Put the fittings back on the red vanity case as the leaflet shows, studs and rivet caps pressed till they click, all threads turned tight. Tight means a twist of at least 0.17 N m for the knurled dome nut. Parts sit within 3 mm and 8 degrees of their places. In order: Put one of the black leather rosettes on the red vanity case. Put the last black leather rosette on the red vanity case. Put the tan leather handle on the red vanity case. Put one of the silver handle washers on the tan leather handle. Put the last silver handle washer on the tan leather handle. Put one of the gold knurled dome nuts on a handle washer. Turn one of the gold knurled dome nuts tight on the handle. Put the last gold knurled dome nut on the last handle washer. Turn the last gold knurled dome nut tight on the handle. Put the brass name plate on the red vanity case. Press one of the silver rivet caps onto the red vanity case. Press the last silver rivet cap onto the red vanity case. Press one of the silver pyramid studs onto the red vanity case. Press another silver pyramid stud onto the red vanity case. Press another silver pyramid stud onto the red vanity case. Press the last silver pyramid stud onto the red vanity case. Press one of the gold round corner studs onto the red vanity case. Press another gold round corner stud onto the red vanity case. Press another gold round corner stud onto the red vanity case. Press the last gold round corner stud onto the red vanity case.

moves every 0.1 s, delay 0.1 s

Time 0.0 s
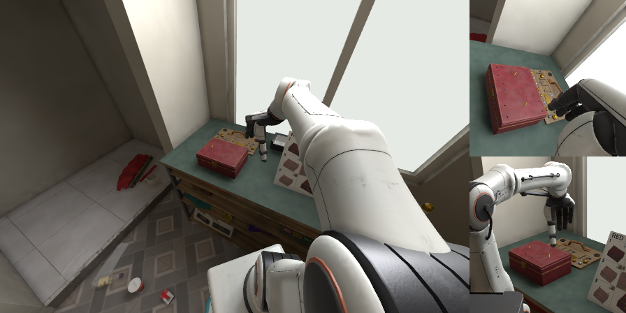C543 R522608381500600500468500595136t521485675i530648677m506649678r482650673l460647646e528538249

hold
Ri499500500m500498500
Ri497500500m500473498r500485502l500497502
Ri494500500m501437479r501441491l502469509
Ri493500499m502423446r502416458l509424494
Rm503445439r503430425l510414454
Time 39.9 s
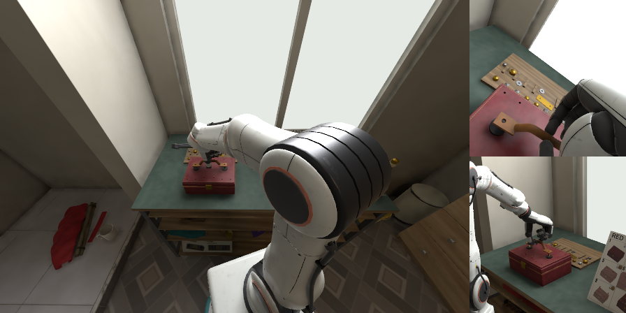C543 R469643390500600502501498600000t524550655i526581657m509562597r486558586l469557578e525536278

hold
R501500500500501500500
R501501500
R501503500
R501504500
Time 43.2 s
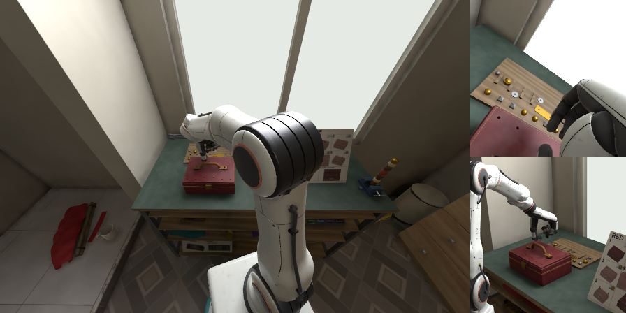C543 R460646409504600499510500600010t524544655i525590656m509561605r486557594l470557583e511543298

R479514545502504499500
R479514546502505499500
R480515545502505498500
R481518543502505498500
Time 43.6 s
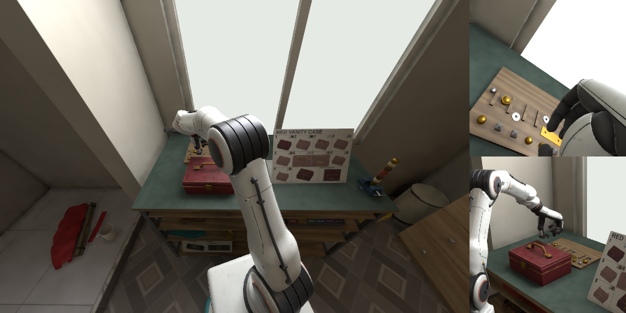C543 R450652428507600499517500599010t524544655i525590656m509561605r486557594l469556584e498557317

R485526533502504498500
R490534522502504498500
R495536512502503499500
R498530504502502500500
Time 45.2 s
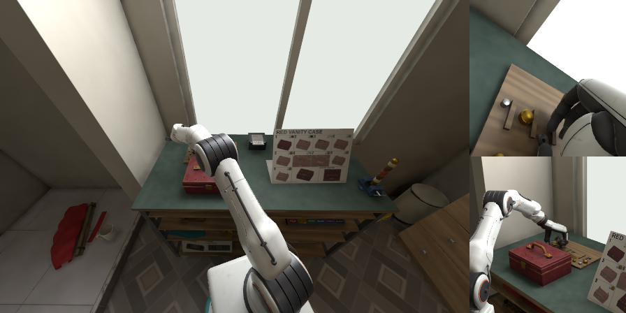C543 R444677441511599499526498597010t524544655i525590656m509561605r486557594l469556584e489576329

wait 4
R502500499
hold
hold
Ri499500501
hold
hold
R502501499
Rt500505500i500495500
hold
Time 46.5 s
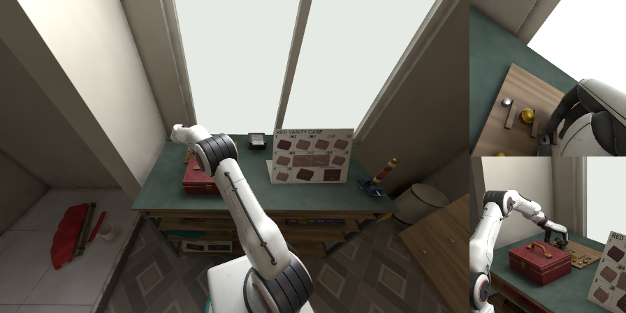C543 R444677442511599500525497597009t524545655i525589657m509561605r486557594l469556584e489575329

hold
R501499500t500503500i500495500
Ri500495500
Rt500502500i500495500
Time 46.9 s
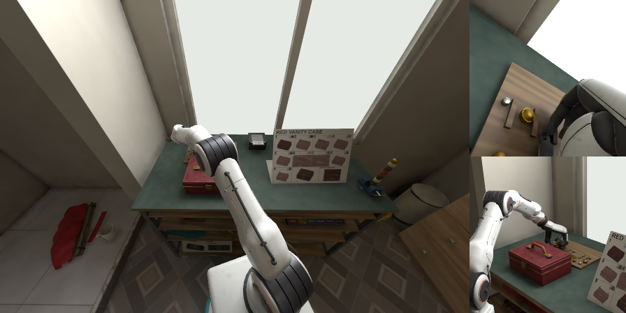C543 R444677442511599500526498597002t524549655i525583657m509561605r486557594l469556584e489576329

Rt500500499i500498499
R501500499t501502497i501497497m500500496r500500496l501500497
Rm500499495l501501496
R501500499t501505498i501495498r500500496
Rt500505499m500500495r500500496l501501496
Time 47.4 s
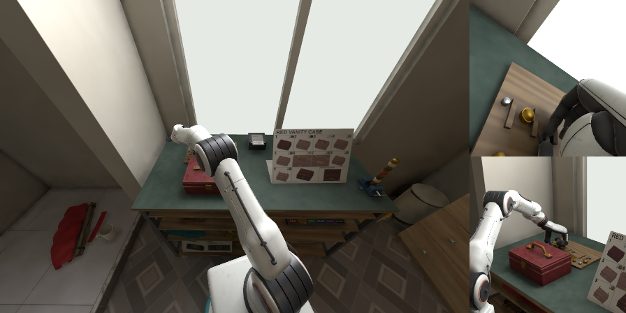C543 R444677441511599499526498597002t525548654i526583656m509561601r486557590l470556581e489576329

R501500499m500500495r500500496
R501501499r500500496l500501497
Rm500500496r499501496l500501497
hold
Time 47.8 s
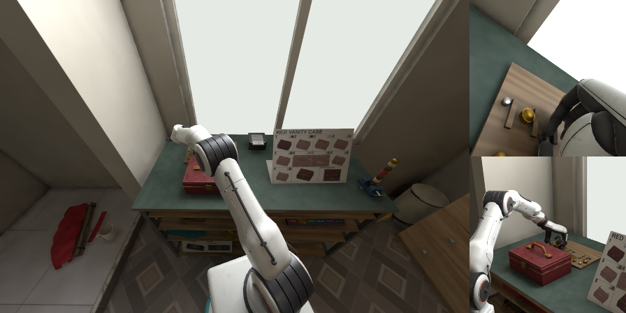C543 R444677442511599500526498597002t524548655i526583657m509561596r486557586l470557577e489576329

Rm500501497r499501497l500501497
hold
Rm500502498r500502499
hold
Rr500502499
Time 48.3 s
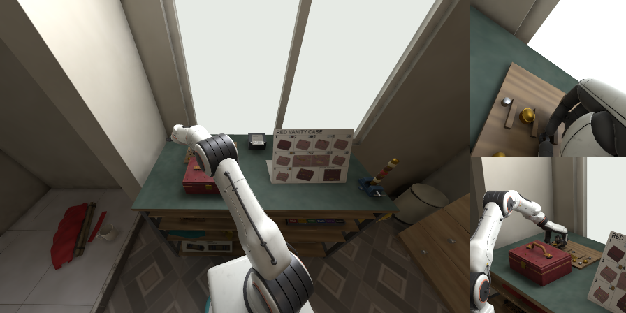C543 R444677442511599500526498597003t524548655i526583657m509563591r486559582l469559574e489576329

hold
R501495499
R501487499
R501474498500497500500
R502461494500491500500
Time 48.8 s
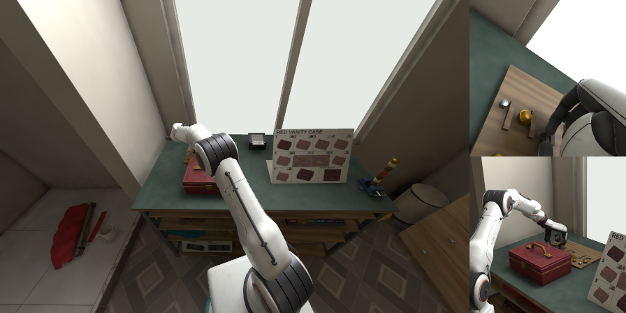C543 R444672441511599500524498597003t524548655i526582657m509563591r486560581l469559574e490573328

R504458483500486501500
R505464469500484501500
R506474457500484500500
R506480450499483500500
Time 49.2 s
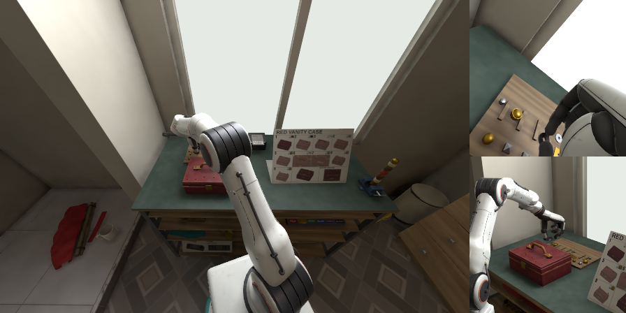C543 R445657429510599503501497600003t524548655i526582657m509563591r486560581l469559574e499556315

R507485449499484501500
R507486449499484501500
R507487450498484500500
R507487452498485500500
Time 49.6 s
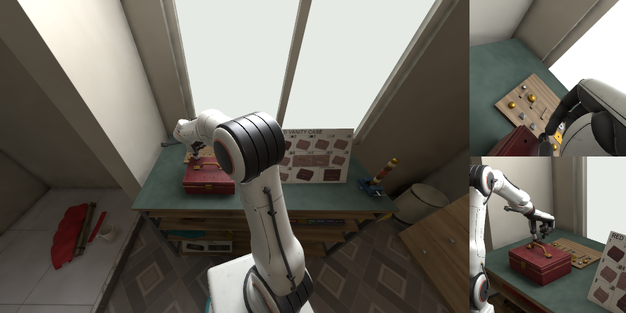C543 R448650407509599506475496597003t524548655i526582657m509563591r486560581l469559574e510543297

R506489457498487501500
R505491463498489501500
R504497474498492500500
R502505487
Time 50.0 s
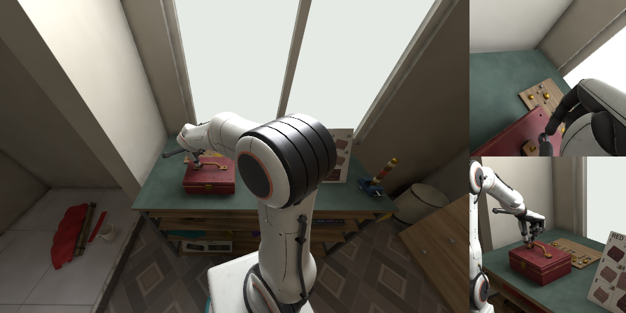C543 R450647392508599508459496591003t524548655i526582657m509563591r486560581l469559574e519538285

R501508496
hold
hold
hold
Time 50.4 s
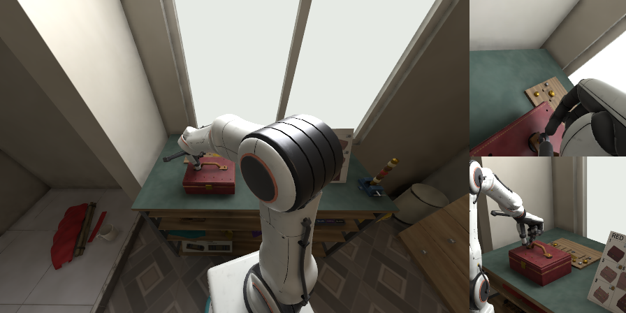C543 R450649391508600506459497591003t524548655i526582657m509563591r486560581l469559574e519538285

R501500499
hold
R501500500
R501500501
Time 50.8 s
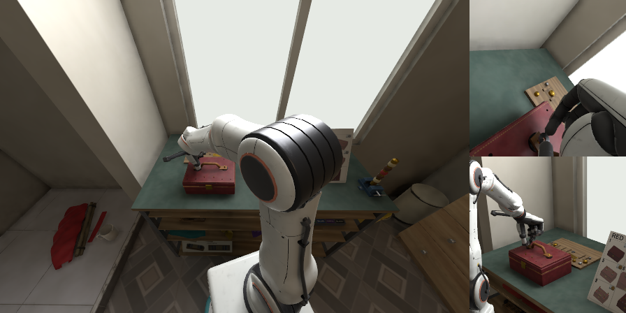C543 R450650391508600506459498591003t524548655i526582657m509563591r486560581l469559574e518538285

R501502500
R501504499
R501505499
R500504500
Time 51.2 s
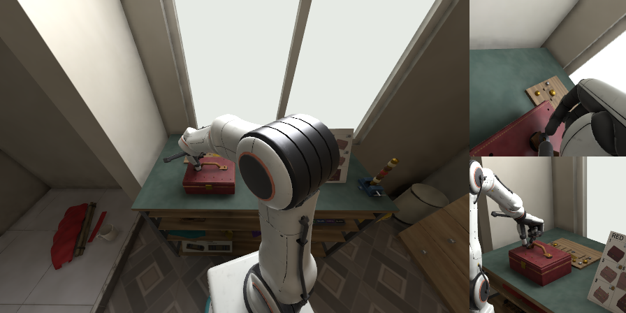C543 R450651391508600506459498591003t524548655i526582657m509563591r486560581l469559574e518538286

R501504500
R501504499
R501503499
R501499499
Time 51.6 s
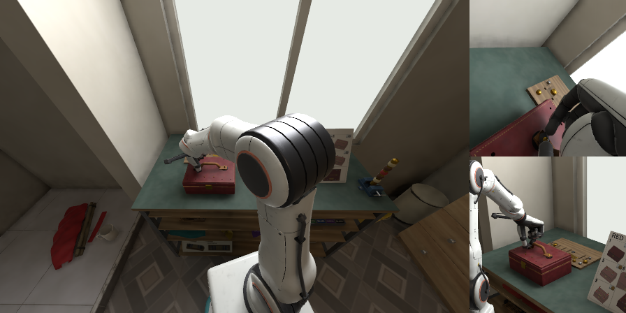C543 R450653391508600506459498591003t524548655i526582657m509563591r486560581l469559574e517539287

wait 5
Rt501504498i501496498
Rt500502499i500498499
Rt500499500i500501500
hold
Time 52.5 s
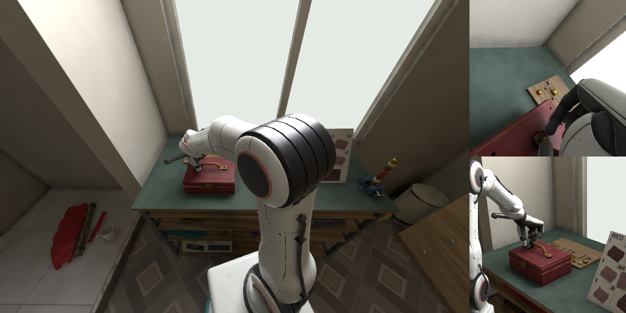C543 R450653391508600506459498591003t524548655i526582657m509563591r486560581l469559574e517539287

Rt500498500i500502500
Rt500497500i500503500
Rt500498500
hold
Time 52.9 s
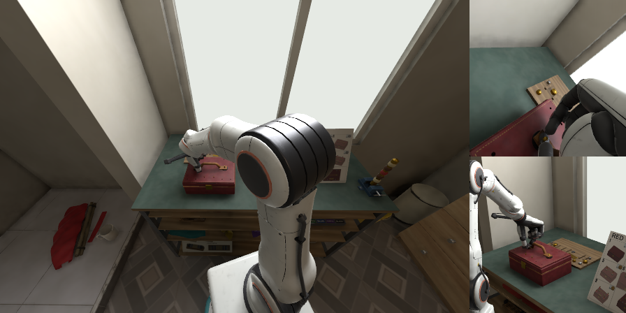C543 R450653391508600506459498591007t524546655i526585657m509563591r486560581l469559574e517539287

hold
R501491500i499503500m500499506r500499503l501498503
R501482500i499502500m500499510l501497505
R503473508499498502500m499499510r500498509l501498508
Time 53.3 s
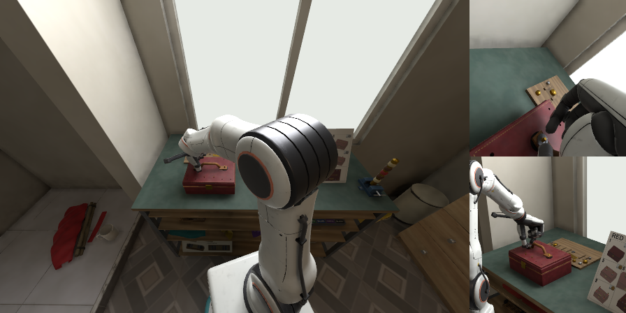C543 R450649391508600506459498591008t524545655i525588657m509562597r486559584l470557576e518538285

R507470518498495503500m499500507
R511486532498493503500r500499506l500500505
R513508543498492503500m500500503r500500503
R515522548497492504500r500500503l500500502
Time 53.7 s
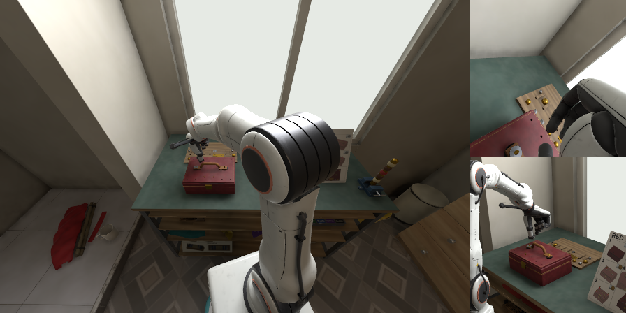C543 R453644404504600503450499587008t524545655i525588657m509562603r486557592l470556583e518540293

R515524548498493504500m500500502
R516524548499493504500
R515524547499493504500
R515524547499493505500
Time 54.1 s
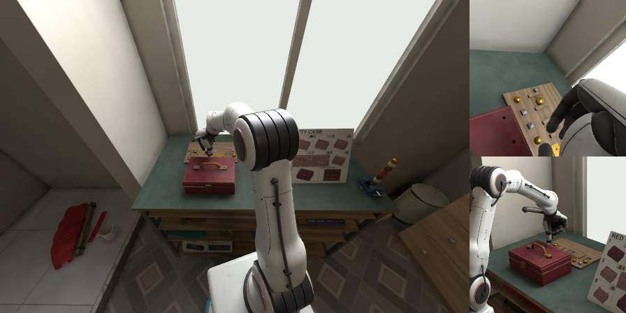C543 R458655425499600499440500580008t524545655i525588657m509561605r486557594l470556584e515549313

R515524547499493505500
R514523546499494505500
R513523544499494504500
R511523535500495504500
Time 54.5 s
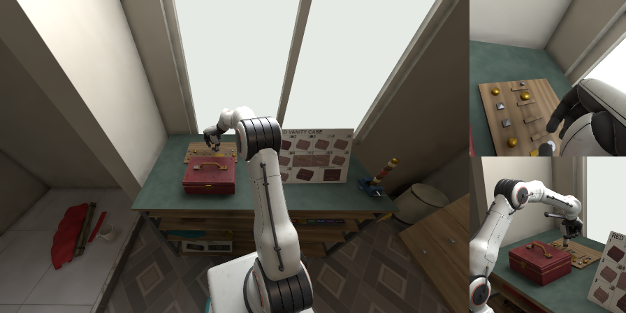C543 R463664445494600495432500573008t524545655i525588657m509561605r486557594l470556584e516565333

R509523525500496503500
R505520513501498502500
R502516504
R500510499
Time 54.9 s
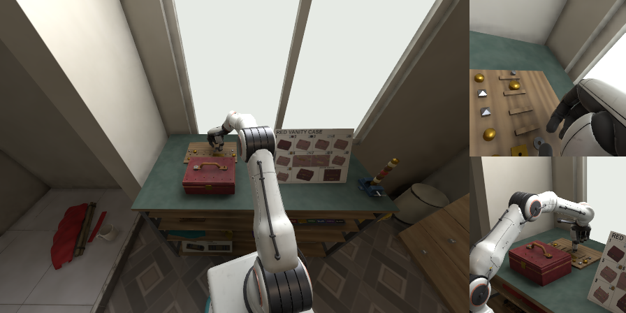C543 R465673452491599494429498570008t524545655i525588657m509561605r486557594l470556584e517575341

hold
hold
R501498500500500500500
R501499499
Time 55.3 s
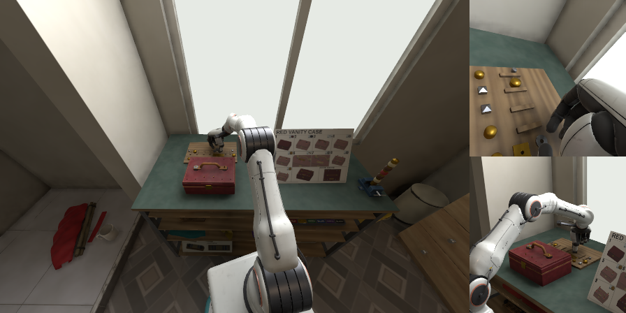C543 R465674452491599494429498570008t524545655i525588657m509561605r486557594l470556584e517575341

hold
R500500499
R499501500
R499504500
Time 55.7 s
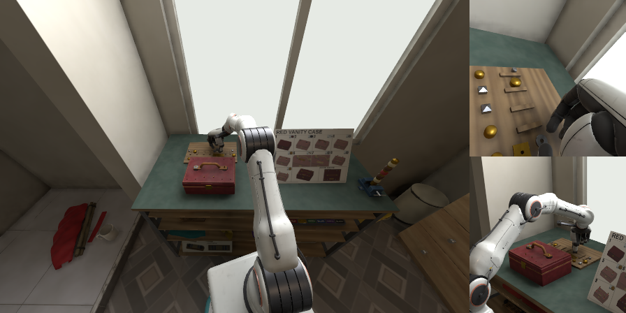C543 R465675452491599494429498570008t524545655i525588657m509561605r486557594l470556584e517576341

R500506499
R501505499
hold
R500499499
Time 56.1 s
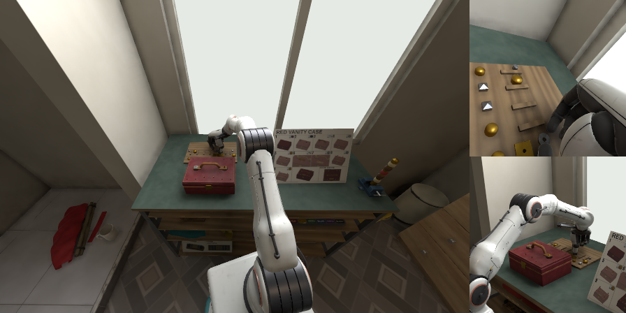C543 R465677452491599494429498570008t524545655i525588657m509561605r486557594l470556584e517577342

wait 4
R500498499
hold
hold
hold
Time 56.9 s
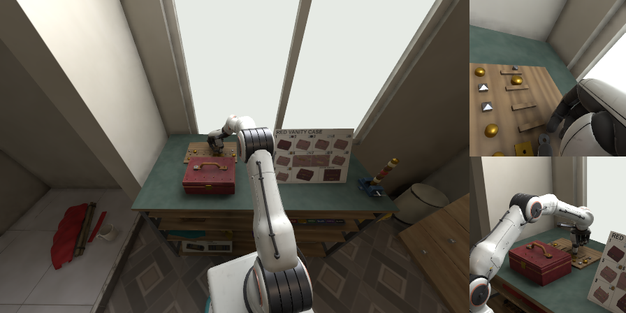C543 R465677452491599494429498570008t524545655i525588657m509561605r486557594l470556584e517576342

hold
R500500499
R500501499
R501501499
R501501499
hold
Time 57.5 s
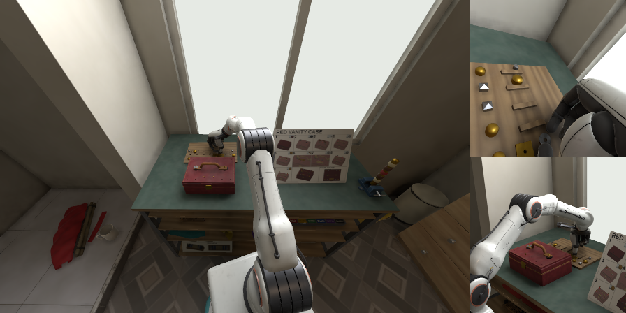C543 R465677452491599494429498570008t524545655i525588657m509561605r486557594l470556584e517577342

R500501499t500504500i501495500
Rt500505500i501494500
hold
Rt500503500i500495500
R501501499t500499499i500498499
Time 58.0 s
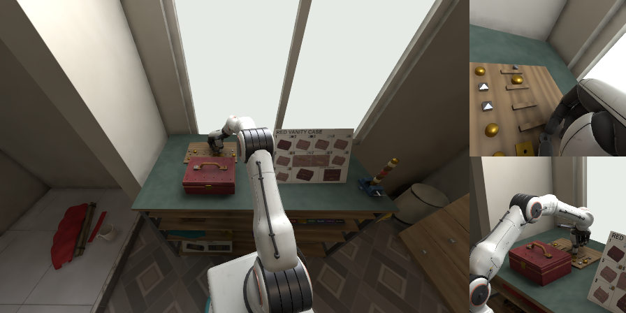C543 R464677452491599494429498570002t524549655i526584657m509561605r486557594l470556584e517577342

Rt501502498i501496497m500500497r500500496l501500497
Rm500500495
Rt501504499i501496499r500500496l501501496
Ri500496499m500500495r500500496l501501496
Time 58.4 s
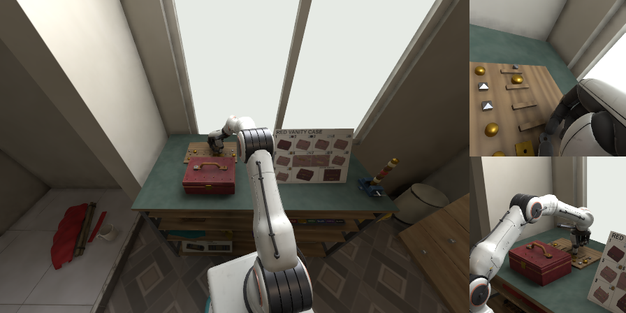C543 R465678452491599494429498570003t524548654i526583656m509561601r486557590l470556581e517577342

hold
Rt500503499m500500496r500501496l500501497
Rm500500496r500501496l500500497
hold
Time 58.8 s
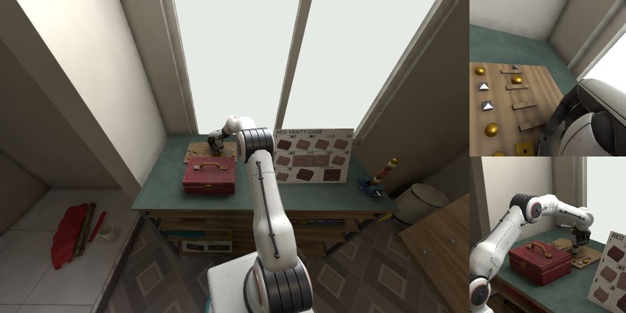C543 R464678452491599494429498570003t524548654i525583657m509562596r486558585l470558577e517577342

R501496499m500501497r499501497l500501497
R501488499
R501477497m500502498r499502498
R502464492500502500500
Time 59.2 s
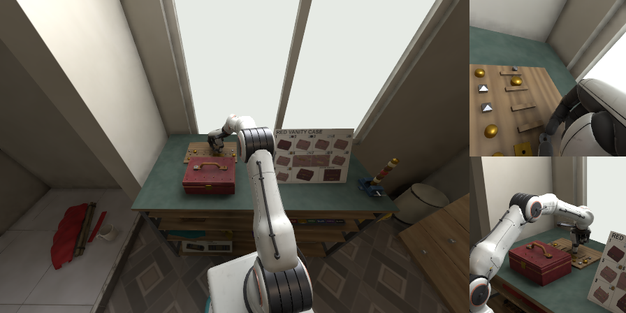C543 R465673451491599494429498570003t524548654i525583657m509563592r486559582l469559574e517575340

R506460482500503500500
R511468468500504500500
R515478457499504500500
R517483451499504500500
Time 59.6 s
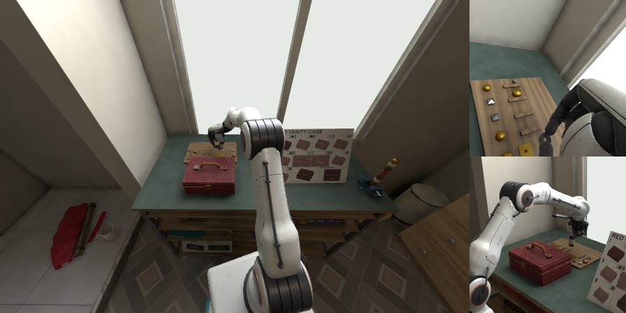C543 R469659439490599496433497575004t524548654i525583657m509564592r485560582l469559574e520559327

R517486450499503499500
R517487449498503499500
R517487451498504499500
R517487451498504499500
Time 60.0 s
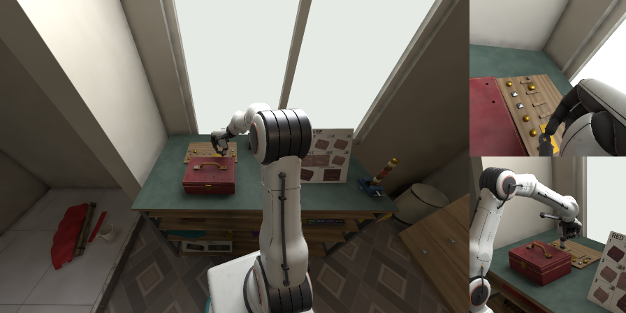C543 R477654418490599497438496579004t524548654i525583657m509564592r485560582l469559574e524545307

R516487452498503499500
R516487453498503500500
R514488458498502500500
R513491464498502499500
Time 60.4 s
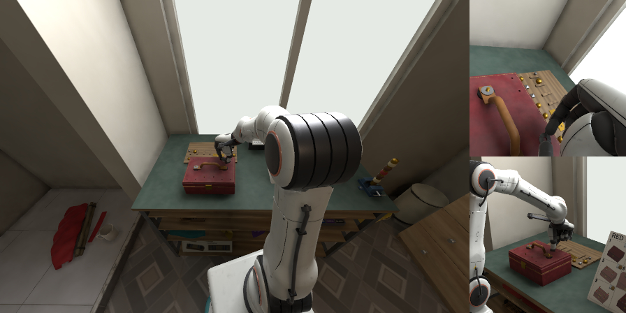C543 R484648399489599497443496582004t524548654i525583657m509564592r485560582l469559574e528538286

R510496474
R505503485
R502508494
hold
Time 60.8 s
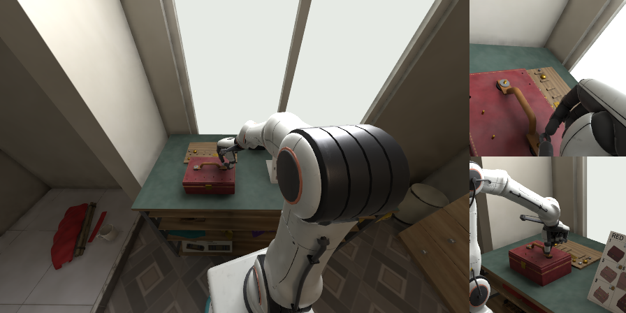C543 R486649391490599496444497583004t524548654i525583657m509564592r485560582l469559574e529536280

R501501500499500500500t500502499i501497499m500499501r500500501l501500501
Rm500499503r500500502l501499502
Rr500499503l501499503
Ri500498499m500500503
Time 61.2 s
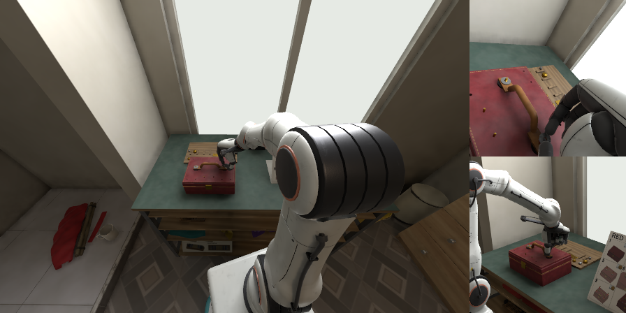C543 R487649391490599495444498583003t524548655i526583657m509563594r486559584l470558576e529537280

R501500500499500502500
R501501500499500504500
hold
R501500499
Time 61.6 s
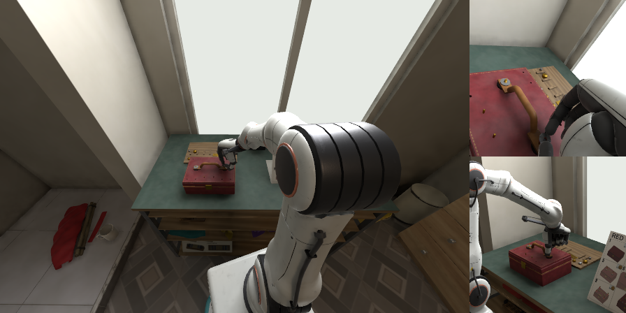C543 R487650391487599494444497583003t524548654i526583657m509563596r486559585l470558577e529537281

R501501499
R501503499
R500504499
R500504500
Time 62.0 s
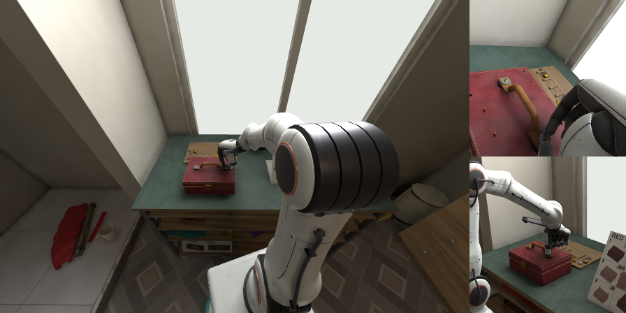C543 R487651391487599494444497583003t524548654i526583657m509563596r486559585l470558577e529537282

R501504500
R501504500
R501504499
R500503499
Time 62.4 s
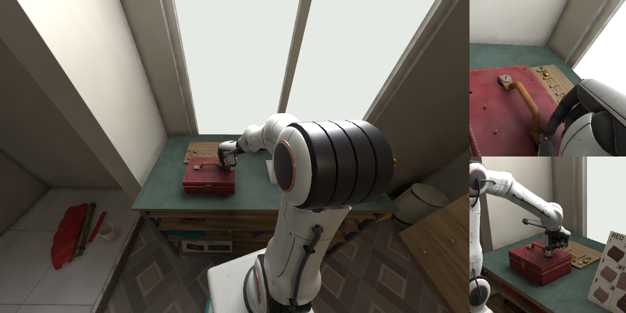C543 R487653391487599494444497583003t524548654i526583657m509563596r486559585l470558577e529537283

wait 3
Rr500500501
Rt500501500i500499500r500500501
Rt500499500i500501500r500500499
Rr500500499
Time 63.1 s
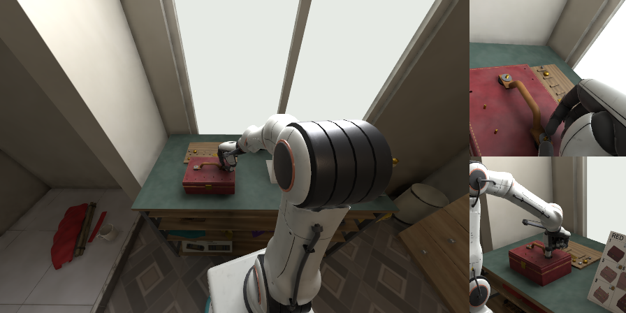C543 R487653391487599495444497583003t524548654i526583657m509563596r486559586l470558577e529537283

Rt500497500i500502500
Rt500496500i499503500
Ri499503500
Ri499503500
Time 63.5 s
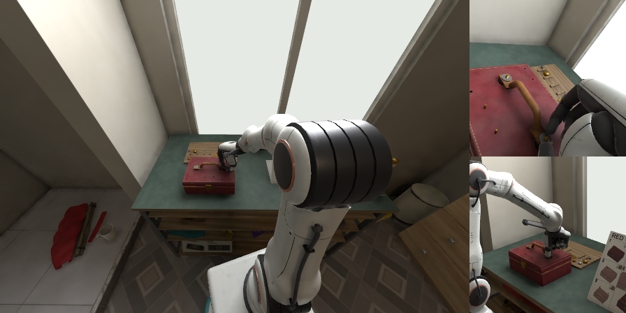C543 R487653391487599494444497583007t524545654i525585657m509563596r486559585l470558577e529537283

Rt500498501
R501493499t500495501i499507500m500500503r500500503l500499502
R500484500t500495501r500498504
R495476506500503499500t500498500i499503500m500500503r500497505l500500504
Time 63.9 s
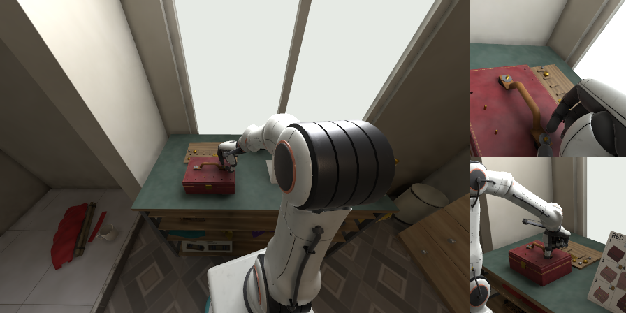C543 R487650391487599495444497583015t524541655i524592657m509563598r486558587l469557579e529537282

R487474514500505499500t500502500i500499500m500499506r500498504l500500504
R477485523500507498500m500499506r500500503l500500502
R471501531501508497500m500500503r500501502l500500502
R467510535501508498500m500500502r500501502l501500502
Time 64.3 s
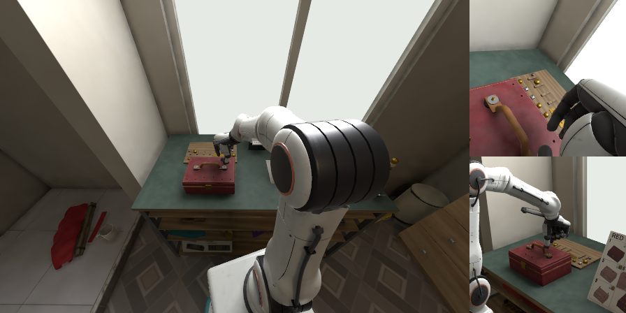C543 R478645401489599495453499588013t524542655i524591657m509562604r486556592l469557582e526538287

R466511536502508498500r500501502
R465511536502508498500l501499501
R466511535502508498500l500499501
R466511536503508498500
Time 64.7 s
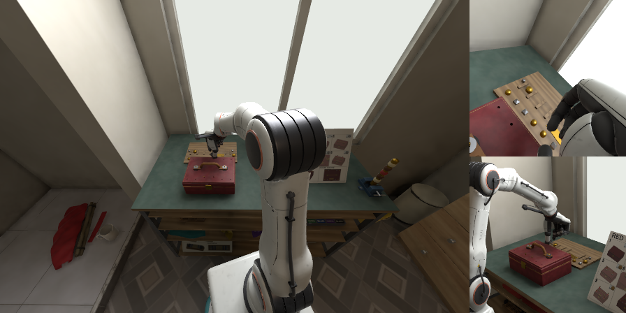C543 R463650417493600496464501593012t524543655i524591657m509561605r486557594l470556584e518543302

R466511535503508499500
R466511535503508499500
R467511535503508498500
R467511535503508498500
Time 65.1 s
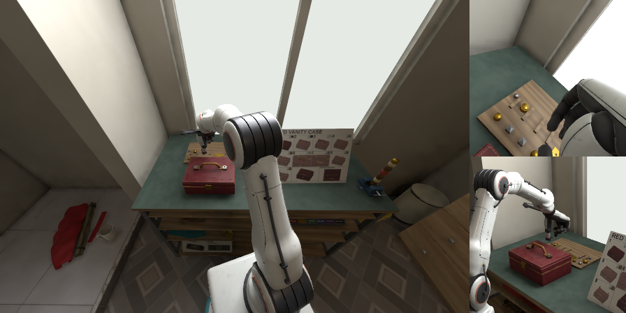C543 R448655432495600499475500597012t524543655i524591657m509561605r486557594l469556584e507553316

R467512535503508498500
R470516532502508498500
R475521528502507498500
R484525518503506498500
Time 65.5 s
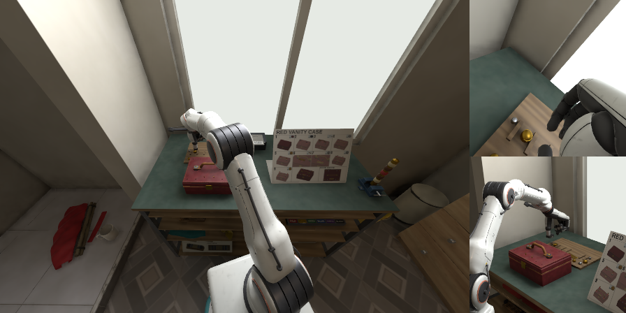C543 R434662446499600500487500599012t524543655i524591657m509561605r486557594l469556584e496569328

R494526508503505499500
R499521501
R501516499
R501508500
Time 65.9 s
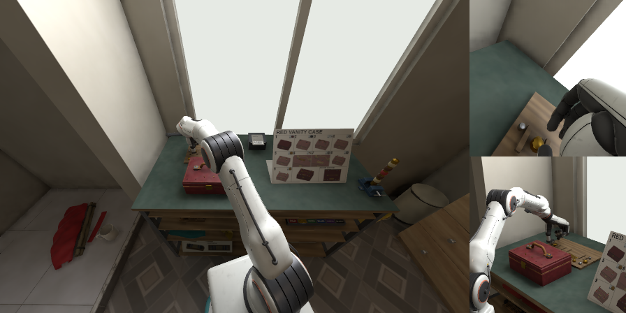C543 R433671448500600502491498600012t524543654i524591657m509561605r486557594l469556584e493574331

R501503499500500500500
R501500499
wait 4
R502499500
hold
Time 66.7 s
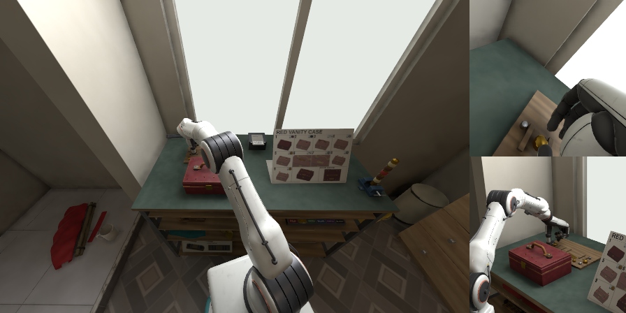C543 R433672448500600502491498600012t524543655i524591657m509561605r486557594l469556584e493575331

hold
hold
R501500498
R501502497500500501500
R501505498
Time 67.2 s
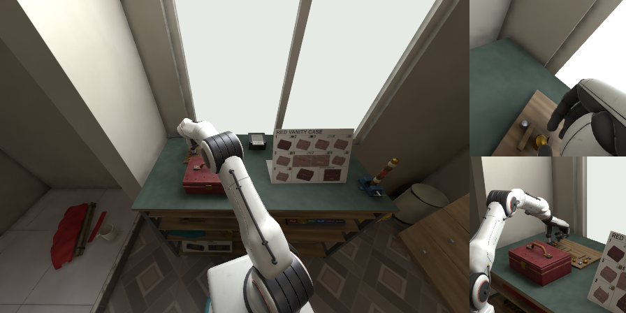C543 R433673448500600502491498600012t524543654i524591657m509561605r486557594l469556584e493575331

R501507499
R501505499
hold
hold
